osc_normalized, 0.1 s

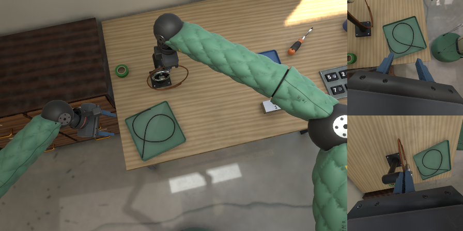R 964 9 1071, 0 6 -100, -100 -7 0, 4. L 789 248 1013, -2 -54 -84, -97 22 -12, 60. Camera 523 41 1889, 29 -3 -96, -15 -99 -2

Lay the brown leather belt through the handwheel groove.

[0.001, -0.030, -0.017, 0.075, 0.009, 0.001, 0.99, 0.000, -0.001, 0.000, 0.000, 0.000, 0.000, -0.09]
